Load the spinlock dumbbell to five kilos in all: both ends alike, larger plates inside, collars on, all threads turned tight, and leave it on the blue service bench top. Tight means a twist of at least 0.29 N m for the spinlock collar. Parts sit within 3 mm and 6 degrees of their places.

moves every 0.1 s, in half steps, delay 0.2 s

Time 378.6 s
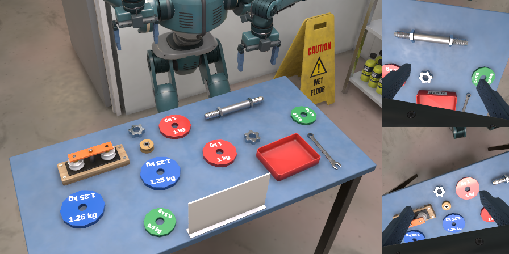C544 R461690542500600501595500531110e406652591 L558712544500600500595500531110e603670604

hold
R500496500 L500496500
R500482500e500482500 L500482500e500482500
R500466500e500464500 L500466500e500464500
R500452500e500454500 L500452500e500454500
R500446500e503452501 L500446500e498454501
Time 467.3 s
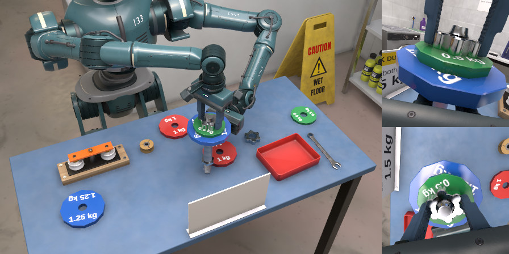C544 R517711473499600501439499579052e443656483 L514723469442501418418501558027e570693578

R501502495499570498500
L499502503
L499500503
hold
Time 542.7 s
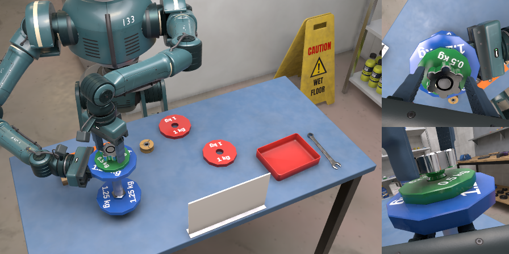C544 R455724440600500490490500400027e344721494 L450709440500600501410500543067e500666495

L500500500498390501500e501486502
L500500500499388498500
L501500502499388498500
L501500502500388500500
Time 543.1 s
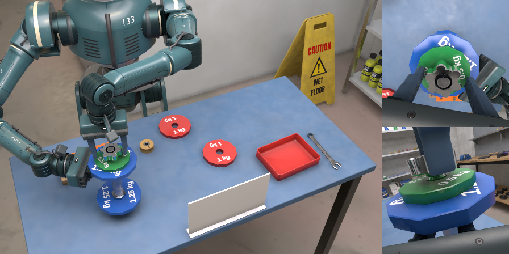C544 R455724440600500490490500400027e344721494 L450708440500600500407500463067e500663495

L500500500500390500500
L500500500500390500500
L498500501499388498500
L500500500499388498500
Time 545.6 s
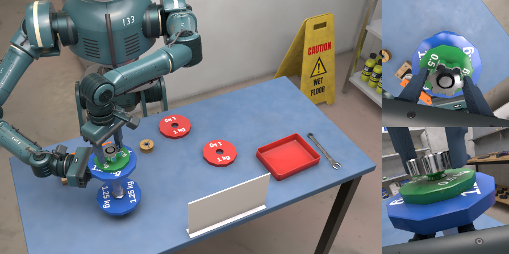C544 R454724439599500490490500401027e344721494 L450709441501600501428501431057e500664495

L499500498499612503500
L497500499499612503500
L497502499499612503500
L497502499502610503500
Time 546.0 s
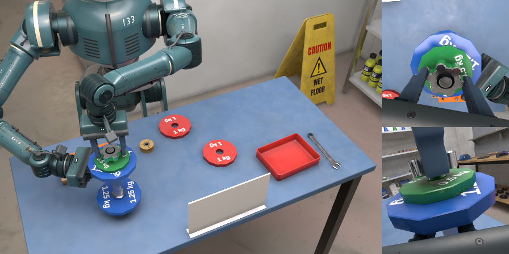C544 R454724439599500490490501401027e344721494 L450709441501600501400501506057e500665495

L497502499502612503500
L496502500502612503500
L496502500502612503500
L494502501505612504500
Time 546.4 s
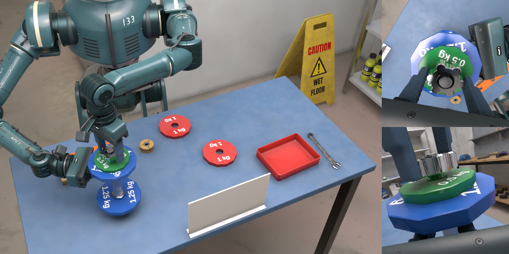C544 R454724439599499490490501401027e344721494 L451709440502600500436501577057e500666495

L496502500505612504500
L495502503504612502500
L495502503504612502500
L495502503504612502500
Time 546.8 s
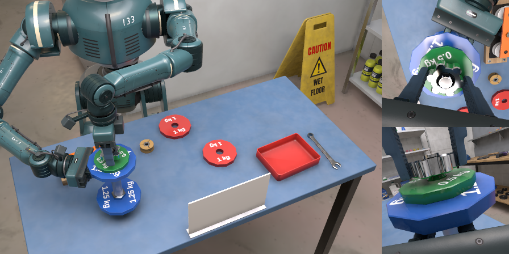C544 R454724439599499490490501401027e344721495 L450709440501600499513500599057e501667494

L497502502503612501500
L498502504503612501500
L498502504503612501500
L497502502503612501500
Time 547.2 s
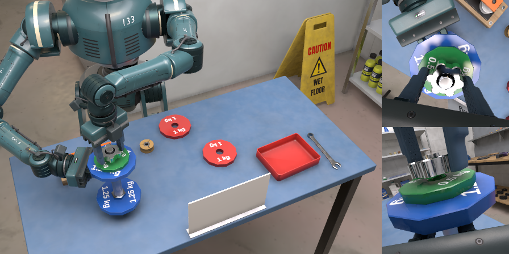C544 R454724439599499490490500401027e344721495 L450709440500600499582500558057e501668494

L497502502503612501500
L497502502503612501500
L497502502503588501500
L498500504503544501500
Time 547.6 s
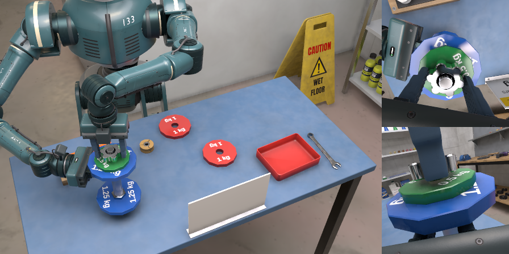C544 R454724440599499490490500401027e344721494 L450710440500600500599500490057e501668494

hold
hold
L498500501501500502511
hold
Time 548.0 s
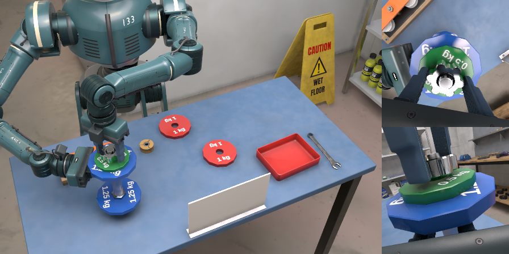C544 R454724440599499490490500401027e344721494 L450710440501600500587499452057e500669494

hold
hold
hold
hold
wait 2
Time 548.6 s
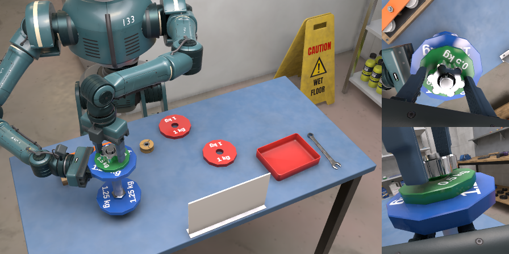C544 R454724440600500490490500400027e344721494 L450710440500600500587500451067e500669494

L501500502500492500500
L501500502500454500500
L500500500500412500500
L500500500500392500500
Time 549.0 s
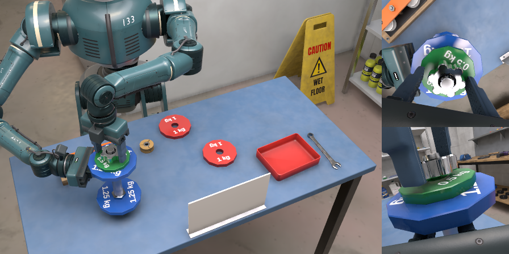C544 R455724440600500490490500400027e344721494 L450710441500600500593500464068e501669494

L500500500500390500500
L500500500499388498500
L500500500499388498500
L500500500500390500500
